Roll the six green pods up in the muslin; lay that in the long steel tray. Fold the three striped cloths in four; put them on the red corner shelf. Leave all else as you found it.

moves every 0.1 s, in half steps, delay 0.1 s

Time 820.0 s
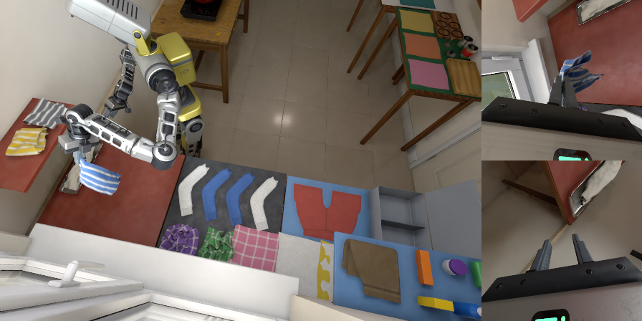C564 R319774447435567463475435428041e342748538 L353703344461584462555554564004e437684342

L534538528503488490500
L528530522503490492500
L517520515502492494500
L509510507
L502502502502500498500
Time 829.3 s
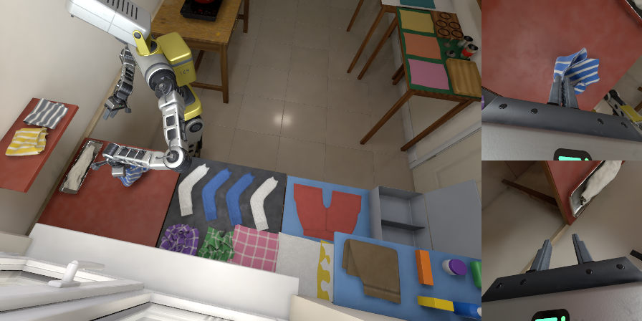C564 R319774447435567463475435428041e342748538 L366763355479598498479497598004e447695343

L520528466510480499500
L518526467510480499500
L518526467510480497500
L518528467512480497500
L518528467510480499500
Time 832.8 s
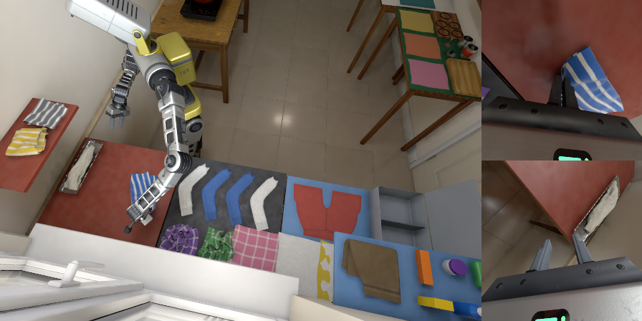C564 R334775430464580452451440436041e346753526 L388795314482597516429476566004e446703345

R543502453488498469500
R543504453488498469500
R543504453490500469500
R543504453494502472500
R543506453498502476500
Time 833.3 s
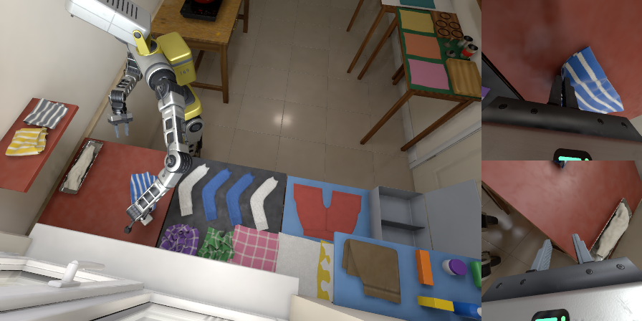C564 R345776417488582444435451442041e350756516 L388795314482597516429476566004e446703345

R543508453505504482500
R540510451511508487500
R540512451513508489500
R541514453513508489500
R541514453513508489500
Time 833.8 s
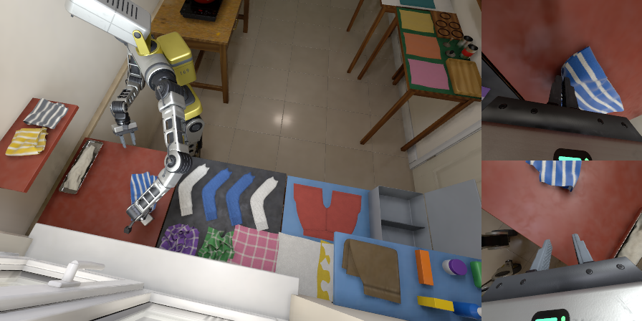C564 R357779403498587451425466443041e356757500 L389795314482597516429476566004e446703345

R540512451513510489503e503482434
R542512451513510489500e485474433
R541514453515508489500e483468435
R541512453515508489500e489464435
R539510457511508489500e498466440
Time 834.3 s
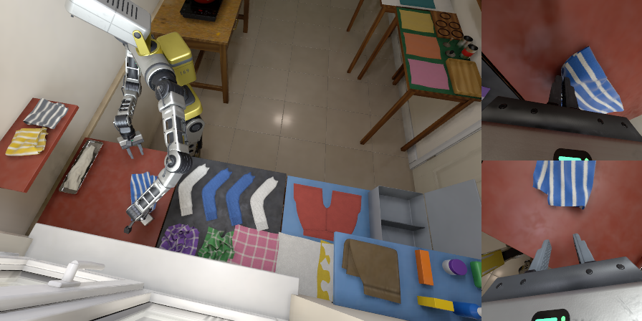C564 R369783390504593464418483446044e356751481 L388795314482597516429476566004e446703345

R524506472508504493500e479468461
Re453468481
Re441466490
Re443462490
Re447456488
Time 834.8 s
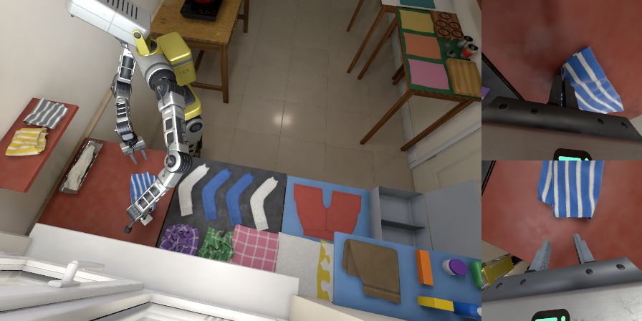C564 R373784385506595468416488448044e348741471 L388795314482597516429476566004e446703345

Re451452486
Re455448483
Re460444481
R502500498e470444478
R517506481506504496500e505464466
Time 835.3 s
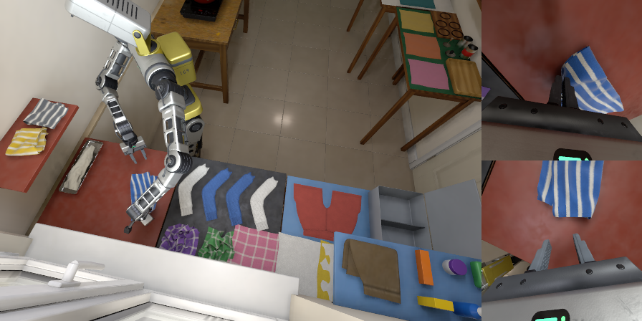C564 R373784385507595468416488448044e335728466 L389795314482597516429476566004e446703345

R533510463511506491500e543486455
R533508463511506491500e549496460
R524506474508504493500e536490471 L500500500
R511504487504502496500e517490485
hold
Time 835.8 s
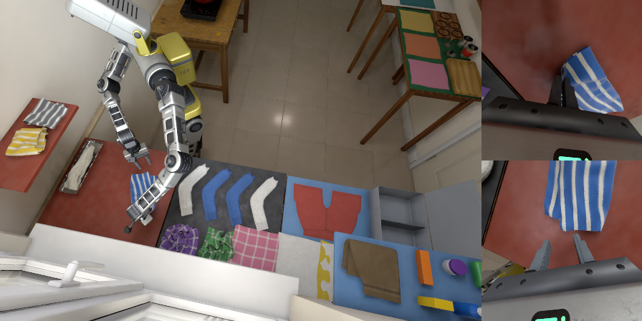C564 R380786378511596475413498451044e342722456 L388795314482597516429476566004e446703345

hold
hold
R500506494492502497497
R499512486485504491493
R497518482479506486500
R496522478475508484497
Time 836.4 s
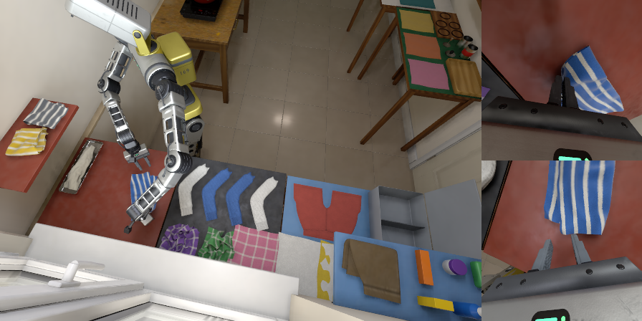C564 R380788376514594470412498452037e342723457 L388795314482597516429476566004e446703345

R499524480473506484500
R501524482475504488500
R501520488483502491500
R502516494492502495500
hold
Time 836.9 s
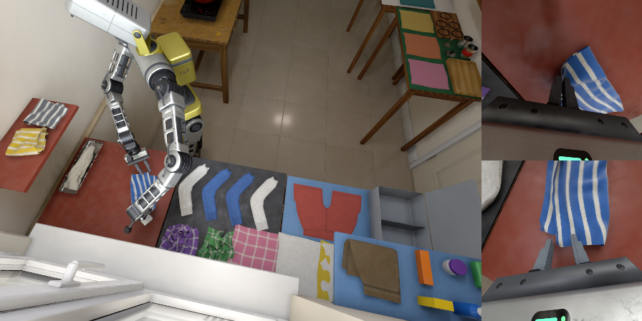C564 R379794371524583450410500457034e341731464 L388795314482597516429476566004e446703345

R500504500
R500500500
hold
hold
hold
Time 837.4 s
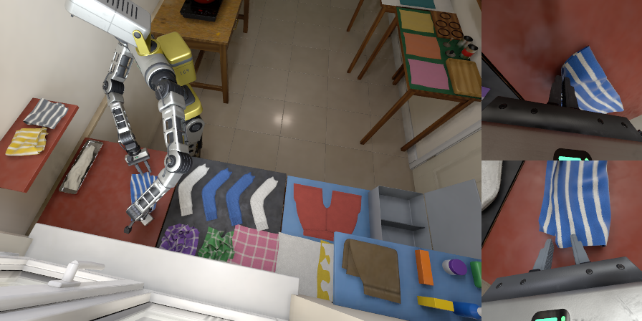C564 R379795371524582448409500458034e342732465 L388795314482597516429476566004e446703345

R500504500
R500514500
R500518500
R500512500
R498510502
hold
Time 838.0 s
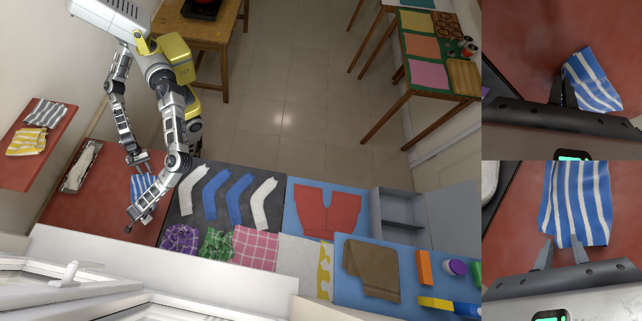C564 R380797371524582448410500457034e343733465 L388795314482597516429476566004e446703345

hold
hold
R500508502502500500496
hold
R498508502502500500493
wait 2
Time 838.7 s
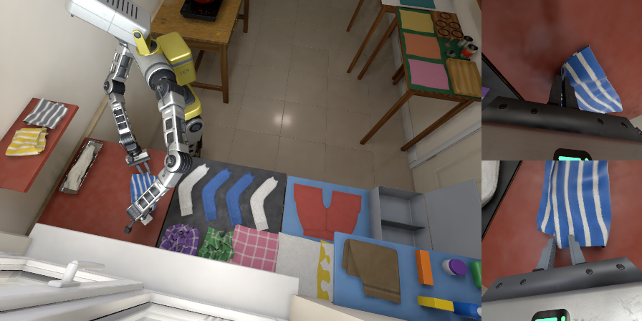C564 R379797370524582448410500457026e343733465 L388795314482597516429476566004e446703345

hold
R500508504502500500494
hold
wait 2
R500510502502500500496
hold
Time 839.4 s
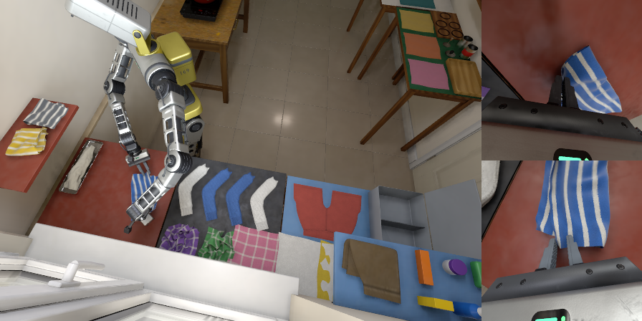C564 R379797370524582447410499457016e342733465 L388795314482597516429476566004e446703345

R500508504
hold
R500508502502500500495
hold
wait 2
R500510504502500500497
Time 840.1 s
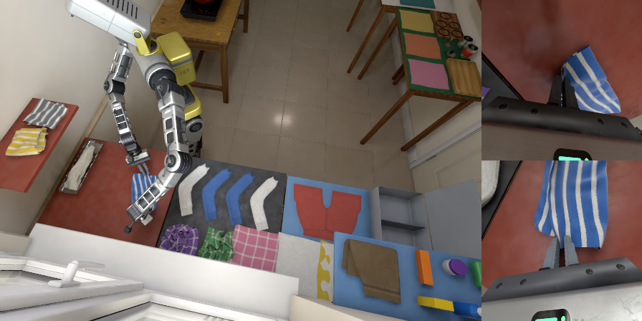C564 R379797370524581447409499458012e343733465 L388795314482597516429476566004e446703345

R500508504
hold
hold
R500510502502500500497
hold
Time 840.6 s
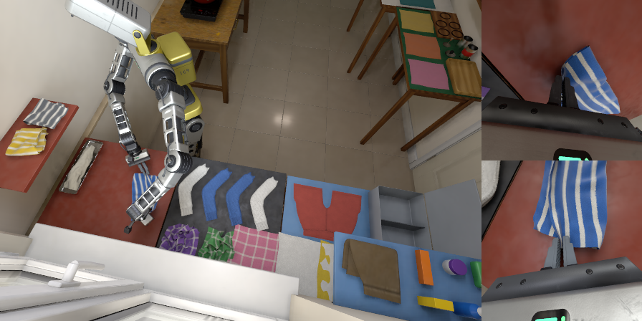C564 R380797370524581447409500457003e342733465 L388795314482597516429476566004e446703345

hold
R498508502
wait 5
R498510502
hold
hold
R498508502
hold
hold
hold
R498510502
hold
hold
R498508502
hold
hold
hold
R498510502
hold
hold
R498508502
hold
hold
hold
R498510502
hold
hold
R498508502
hold
hold
hold
R498510502
hold
hold
R498508502
hold
hold
hold
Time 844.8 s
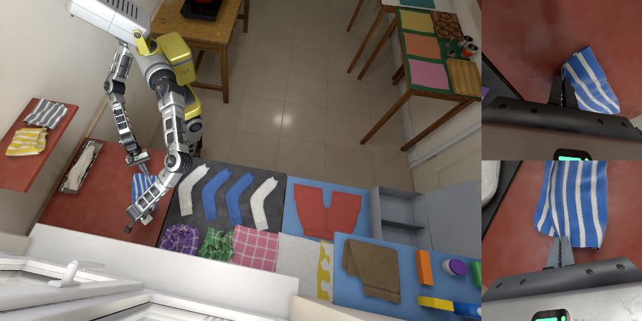C564 R380797370525581447410500457003e343733465 L388795314482597516429476566004e446703345

R498510502
hold
hold
R498508502
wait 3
R498510502
hold
hold
R498502500
R498494498502498500500
R497480492500498498500
R497470490
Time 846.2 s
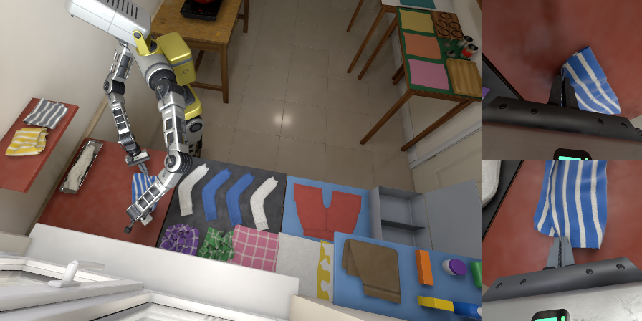C564 R379796370525582448410500457003e342733465 L388795314482597516429476566004e446703345

R495466490498500498500
R495468492496500498500
R495468492
R495466490496500498500
R497466490496500496500
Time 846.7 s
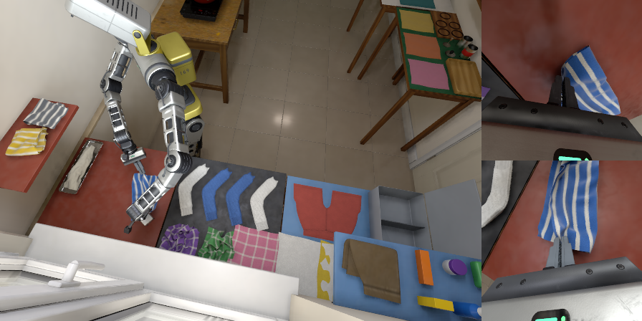C564 R378786367526580446410500457003e340730464 L388795314482597516429476566004e446703345

R497470492498502496500
R503472492498502494500
R509480489495500492500
R517498489496500494500
R523516492496500494500
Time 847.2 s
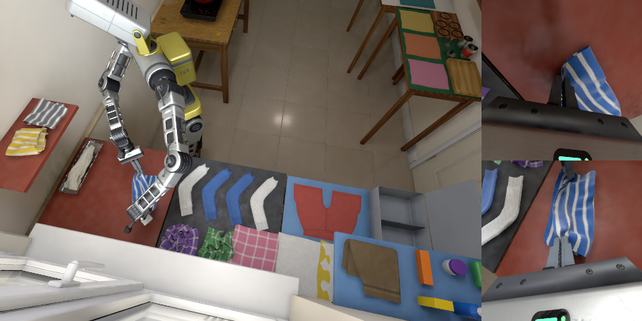C564 R379779365530576443410504457003e338729464 L388795314482597516429476566004e446703345

R524524496
R522526498498498496500
R518528499
R516530499500500498500
R514522499500500498500
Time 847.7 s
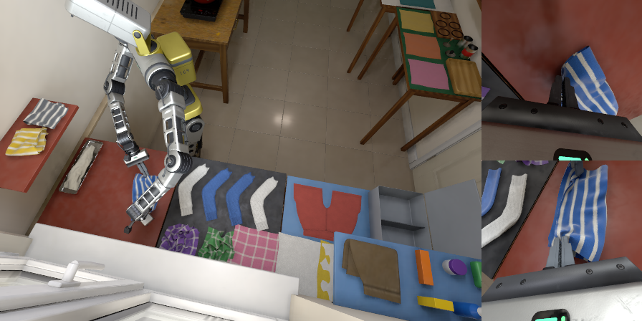C564 R385786364533574442410506456003e343732463 L388795314482597516429476566004e446703345

R508514501
R502508500
hold
hold
hold
R502504502
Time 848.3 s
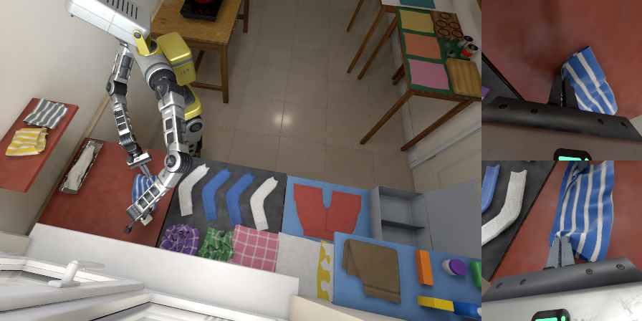C564 R387789364533574441410506456003e346733463 L388795314482597516429476566004e446703345

R506510502
R508516501498500500500
R508518501
R506520504
R508520503
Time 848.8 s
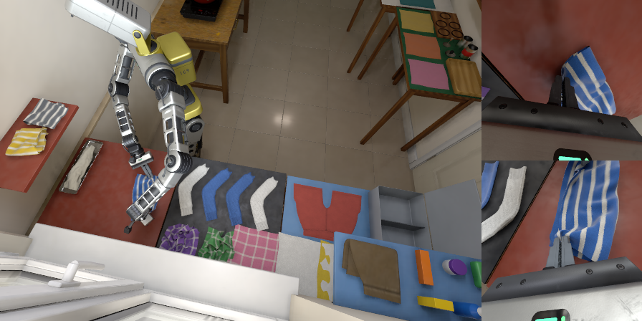C564 R388793364533573441410506456003e348735463 L388795314482597516429476566004e446703345

R506516504
R502510502
R500506502
hold
hold
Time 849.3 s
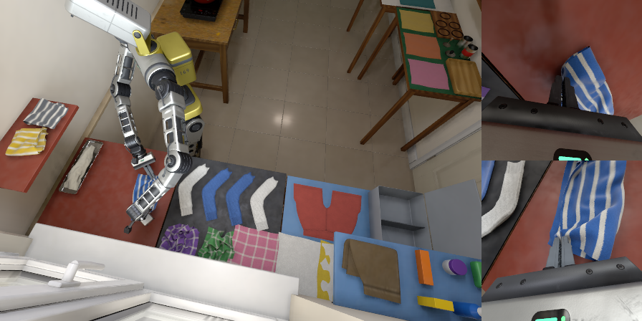C564 R389796365533573441410506456003e349736464 L388795314482597516429476566004e446703345

hold
L498494502496504502500
L498488502492510507500
L498482504489514511500
L496478506485516515500
L497474508483518515500
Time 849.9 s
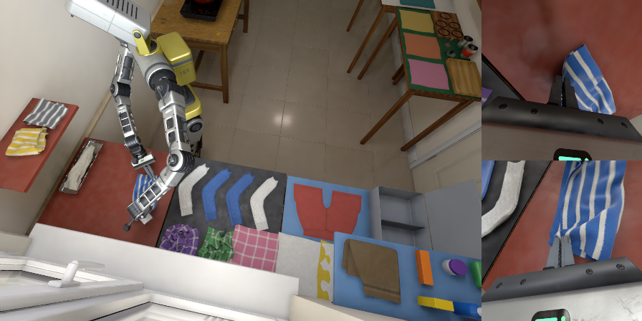C564 R389796365533573441410506456003e349736464 L388792315478597512434476572004e449701345

L497476510483518515500
L497480510483518515500
L497482512483516515500
L497480512481516515500
L497480514481516515500
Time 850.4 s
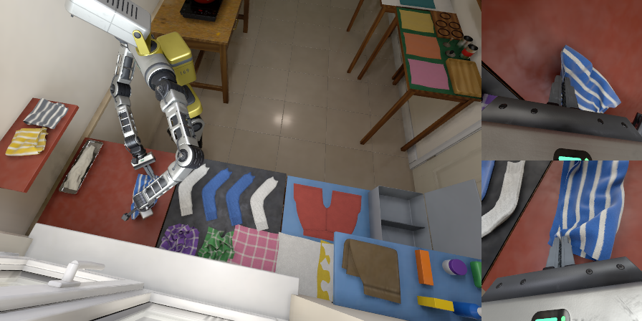C564 R389796365533573441410506456003e349736464 L387786318465594501451481585004e459695347

L497482514481516515500
L497482514481516515500
L495482516481516515500
L495484518481514515500
L497486518479514510500
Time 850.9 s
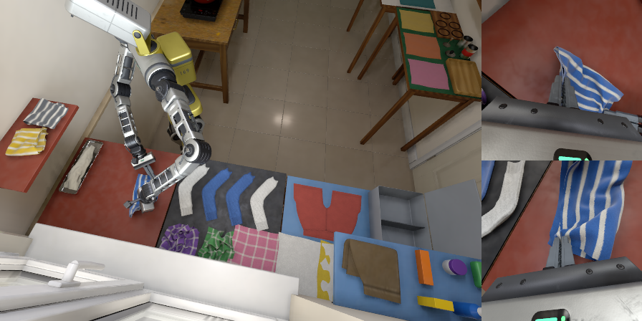C564 R389796365533573441410506456003e349736464 L386781322451587490467492594004e466689349

L497486520476514502500
L496488522474512500500
L496488522474512500500
L495488520474512502500
L495490520472512502500
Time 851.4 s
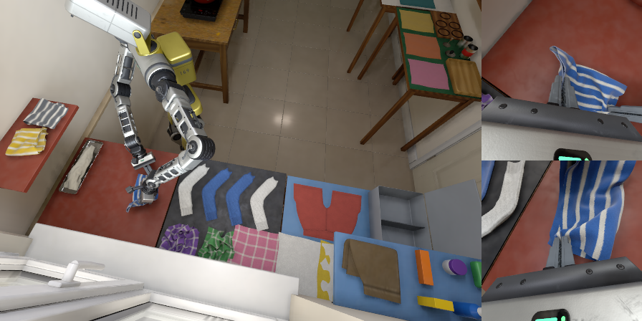C564 R389796365533573441410506456003e349736464 L385777328446581478479513597004e469686351

L496490522472512500500
L496490524474512500500
L496492526476514496500
L498496530477516492500
L501500534477516490500
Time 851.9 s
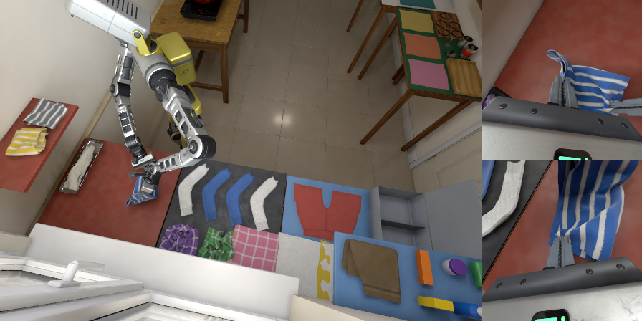C564 R389796365533573441410506456003e349736464 L384774334443574465491537593004e470686352

L499500534479514490500
L498500526483512491500
L499502516487508493500
L501502508494504496500
L500500504
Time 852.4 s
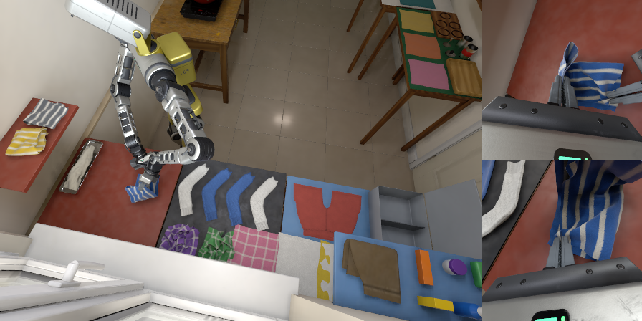C564 R389796365533573441410506456003e349736464 L384774342445572459505552585004e468688351

hold
hold
hold
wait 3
L506498498
L512496497
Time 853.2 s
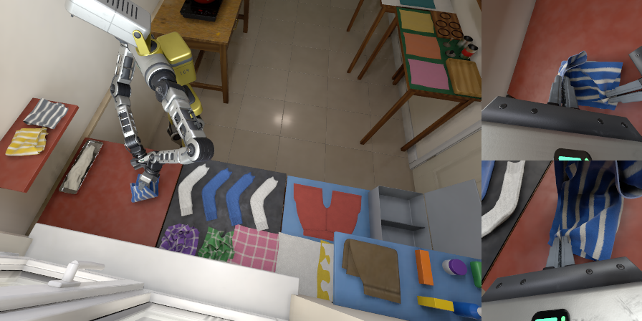C564 R389796365533573441410506456003e349736464 L384774342444572459506553585004e468688351

L518494497502500502500
L522494494504498504500
L524494494504498504500
L526492494
L526494498
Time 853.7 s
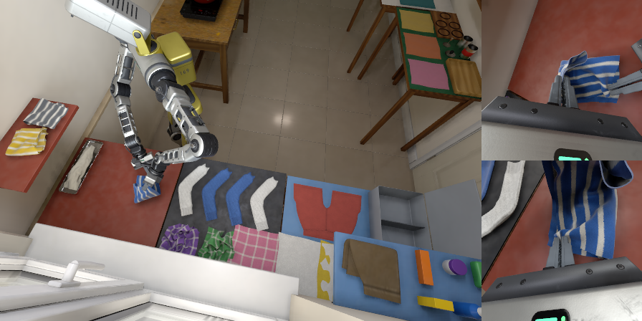C564 R389796365533573441410506456003e349736464 L390773341443572460504551586004e472684353

L524498502496502498500
L524502504494504494500
L523504506491504493500
L519502507492502495500e508500505
L512502505496502496500
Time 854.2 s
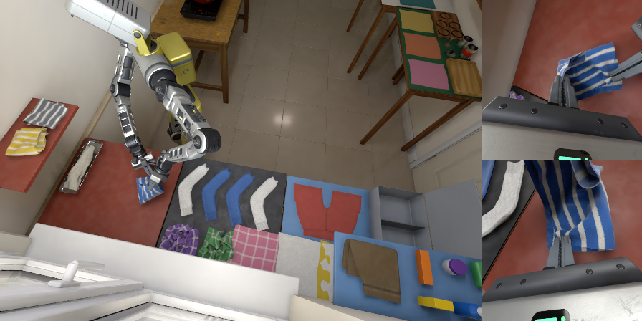C564 R389796365533573441410506456003e349736464 L396773342445572458508555583004e475681355

hold
L502500502
hold
L500500500
hold
L494502494502498502500
L485502491506496502500
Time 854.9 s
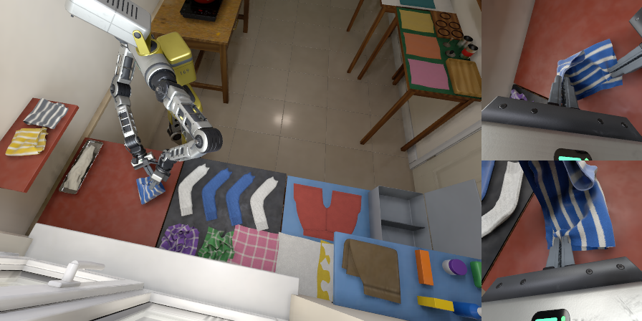C564 R389796365533573441410506456003e349736464 L397773343446572457509556582004e476681356

L475502488510496503500
L471502484514494505500
L470504480514492505500
L471504482514494505500
L471506482514494505500
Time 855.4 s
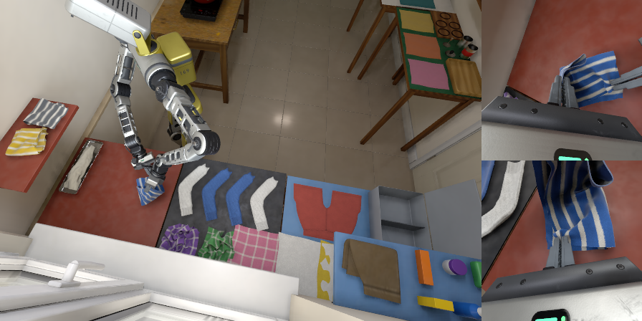C564 R389796365533573441410506456003e349736464 L391774339445574462503547588004e473683354

L470506480514494503500
L474510480516492499500
L478514480518490497500
L478516478520488497500
L478516478520488497500
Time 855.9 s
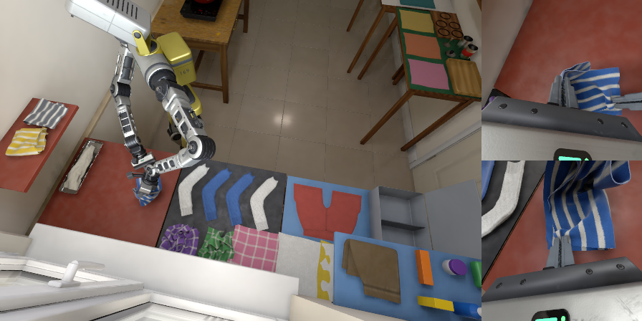C564 R389796365533573441410506456003e349736464 L384776333447579470496533594004e469687351

L480516479518490495500
L480516479518490495500
L480518479520490497500
L480518479520488497500
L480516477518488495500
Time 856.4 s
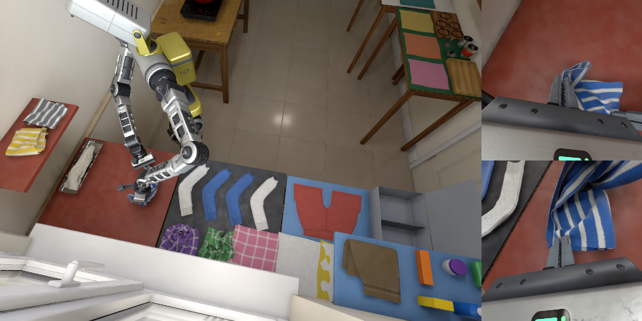C564 R389796365533573441410506456003e349736464 L378781327453586480487516598004e462692348

L480516479518490495500
L485512485514492497500
L489508491510494497500
L496504494
hold
